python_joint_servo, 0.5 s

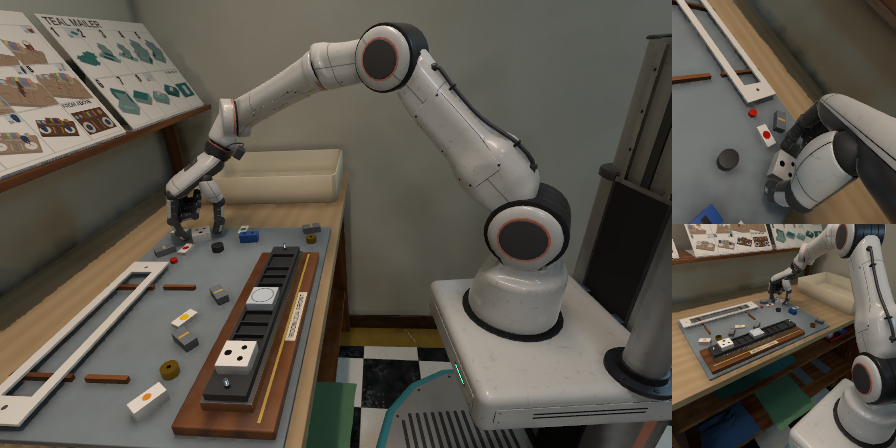R joints 32 37 75 23 59 -89, 721 -275 37, 0 0 -100, 94 35 0, 33, tips 21 29 176, 22 104 178, 9 62 105, -14 57 94, -30 55 85. Torso joints 362. Base. Camera 371 519 429, 1 -90 -45, -100 2 -6
arm.servo_j([0.563, 0.643, 1.302, 0.395, 1.036, -1.554])
arm.gripper.move(0.033)
arm.move_thumb(0.021, 0.029, 0.176)
arm.move_index(0.022, 0.104, 0.178)
arm.move_middle(0.009, 0.062, 0.105)
arm.move_ring(-0.014, 0.057, 0.094)
arm.move_little(-0.030, 0.055, 0.085)
torso.move(0.362)
base.move(0.000, 0.000, 0.000)

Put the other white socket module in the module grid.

arm.servo_j([0.564, 0.643, 1.305, 0.397, 1.033, -1.557])
arm.gripper.move(0.025)
arm.move_thumb(0.021, 0.034, 0.176)
arm.move_index(0.022, 0.099, 0.178)
arm.move_ring(-0.014, 0.058, 0.093)
